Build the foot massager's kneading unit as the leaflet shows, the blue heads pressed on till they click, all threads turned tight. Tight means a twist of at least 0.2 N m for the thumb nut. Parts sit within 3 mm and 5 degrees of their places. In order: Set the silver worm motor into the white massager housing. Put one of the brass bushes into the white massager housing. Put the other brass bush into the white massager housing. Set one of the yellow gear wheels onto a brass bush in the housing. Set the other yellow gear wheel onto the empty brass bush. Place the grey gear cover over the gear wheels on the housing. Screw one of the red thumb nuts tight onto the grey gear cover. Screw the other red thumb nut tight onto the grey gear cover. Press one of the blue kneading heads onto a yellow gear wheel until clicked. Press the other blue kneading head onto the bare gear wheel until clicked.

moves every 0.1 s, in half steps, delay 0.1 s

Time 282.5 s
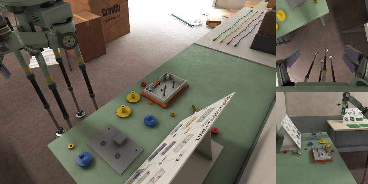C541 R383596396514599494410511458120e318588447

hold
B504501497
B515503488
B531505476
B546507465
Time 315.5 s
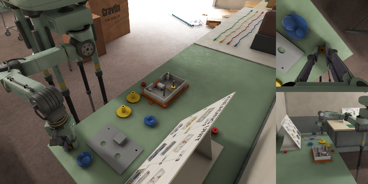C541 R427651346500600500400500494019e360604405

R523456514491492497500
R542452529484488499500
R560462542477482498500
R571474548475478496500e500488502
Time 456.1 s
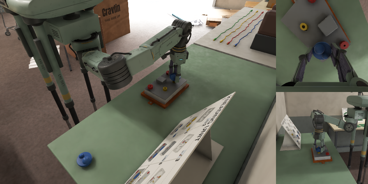C541 R543634433500600500484500599053e477583370

hold
R500500498
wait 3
R500502500
R498504500500498500500
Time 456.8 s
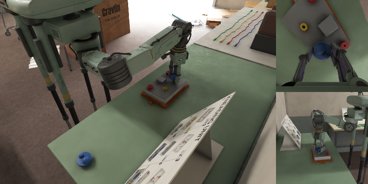C541 R542634433501600500484500599053e477583370

R498508500
R500510500
R500510500
R500512500
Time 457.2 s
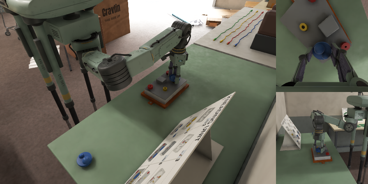C541 R542636433501600500483500599053e477584370

R500512500
R500514500
R500516500e500500500
R500520500
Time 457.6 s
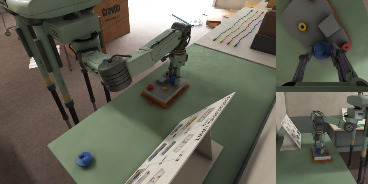C541 R542637433501600500483500599053e477585370

R500524500
R500528500
R500532500
R500534500
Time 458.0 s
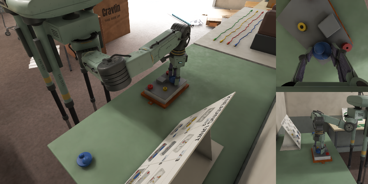C541 R542639433501600500484500599053e477584370

R500534500
R500538500
R502502500500500502500
R502498500
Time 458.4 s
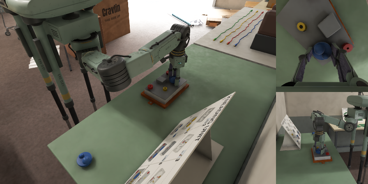C541 R542639433502600500484500599053e477585370

hold
hold
hold
R500500500
R500498500500500500517
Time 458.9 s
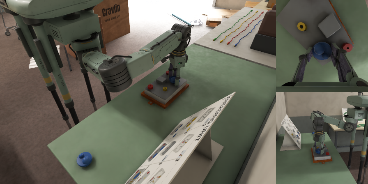C541 R542639433501600500484500599053e477585370

R498496500
hold
hold
hold
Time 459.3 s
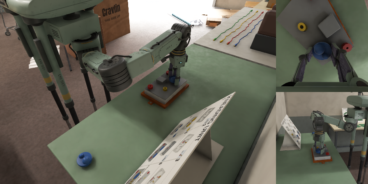C541 R542638433501600500484500599053e477585370

R500500500500498502500
hold
hold
hold
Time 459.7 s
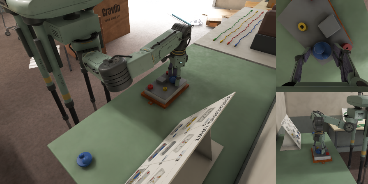C541 R542638433500600500483500598070e478585370

hold
R500498500
R500484500
R498466498
R490446490499498496500
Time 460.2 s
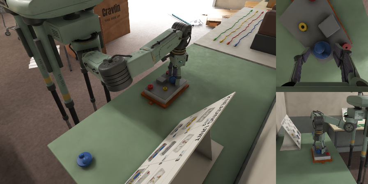C541 R542637433500600500483500598070e478584370

R480438477499496492500e461468488
R457452453495490483500
R435478430490484477500
R420494416485482474500
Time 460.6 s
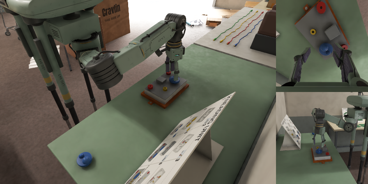C541 R536626426509600498478504597070e469580367

R420498414484482476500e358528456
R422500416483482483500e365528471
R420504412480482487500e365532481
R418504413479484494500e371536492
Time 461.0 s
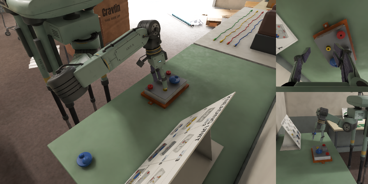C541 R520625408525596489467519592070e441585358

R418504415477484498500e376538501
R420506416480484503500e384538510
R418508415481484507500e382534521
R420508414484486511500e379504537
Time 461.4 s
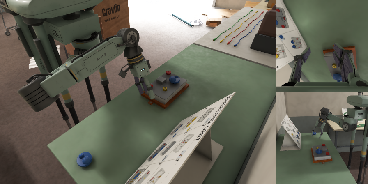C541 R505626393529593479458532585070e414594358

R418506415484486513500e384502545
R419506417486486515500e402518543
R419510417489484516500e409512548
R420512416493486519500e416494553
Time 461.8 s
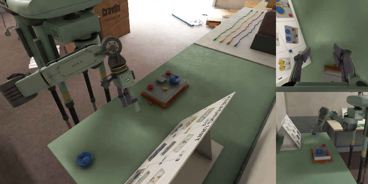C541 R486628373523593471445537575070e391597366

R419510417495486519500e430498551
R419510417499484520500e444512540
R419512417503484520500e456512536
R419514419508484521500e462484537
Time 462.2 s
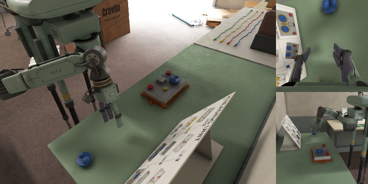C541 R469630356514595472433530568070e375599377

R419516419512484520500e471478531
R419516419515482518500e481490520
R423520420519482515500e490488512
R438524438520486511500e499476506
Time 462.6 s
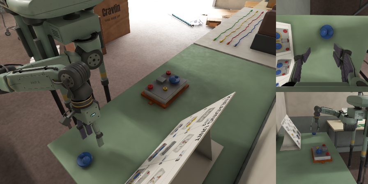C541 R452633339505598483422514561070e369597383

R456528455522490508500e507486495
R475528476519494505500e512500488
R492522491515498504500
R500512500508500501500
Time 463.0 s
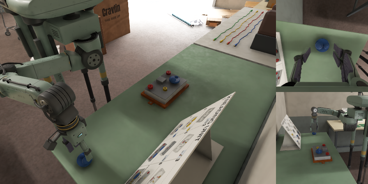C541 R444638331501600496418503557070e370595383

hold
R500500500500500500500
hold
hold
hold
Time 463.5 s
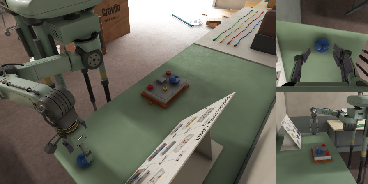C541 R444640331500600500418500557070e370595382

hold
R502514500
R502530498
R502544500
R502548500
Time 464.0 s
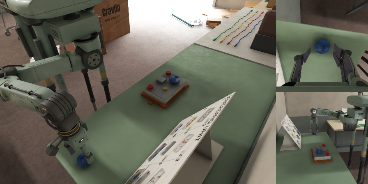C541 R444644331500600500418500557070e370597382

R500540500
R500528500
R500512500
hold
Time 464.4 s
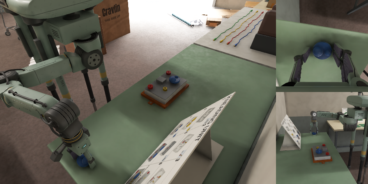C541 R444651331500600500418500557070e370602381

hold
R500500500500500500476
hold
hold
hold
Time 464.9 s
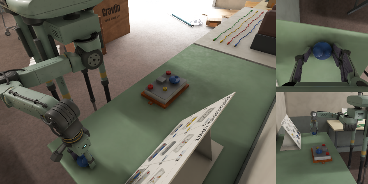C541 R444651331500600500418500557064e370602381

hold
hold
hold
R500500500500500500491
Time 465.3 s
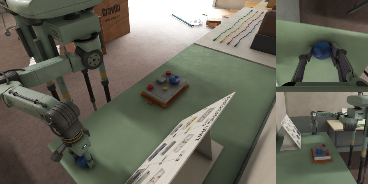C541 R444651331500600500418500557053e370602381

R500496500
R500482502e500484500
R505464505498502500500e500474502
R519448517491510497500e499466506
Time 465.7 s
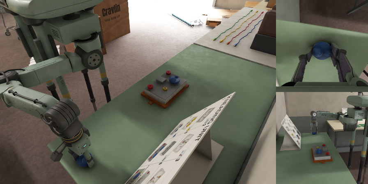C541 R444650331500600500418500557053e370601381

R536440534485520496500
R554444554478530492500
R569450567473536486500
R576456574474540480500e501466508
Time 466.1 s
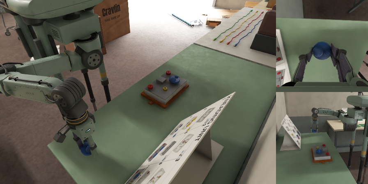C541 R451639338502599490426509566053e370594383

R578460578479540475500e508466501
R578468578487540474500e515472491
R581474579495540470500e527472483
R583480583501540469500e538470475
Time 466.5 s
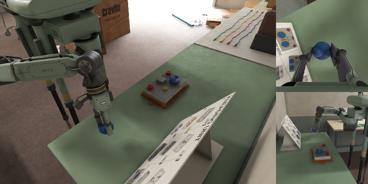C541 R467630353512595472450530581053e371587383

R584486585507538470500e547470469
R583492583514538473500e559466463
R583496583518538477500e571462463
R584500585521540478500e584466459
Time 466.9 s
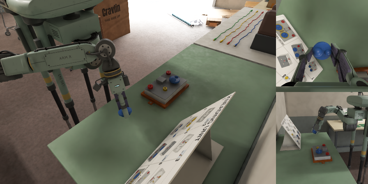C541 R484627370522593470482534592053e381580377

R584502587523540482500e600490446
R584502585526540485500e617512437
R583504583529540491500e627512445
R580506584530540497500e635506458
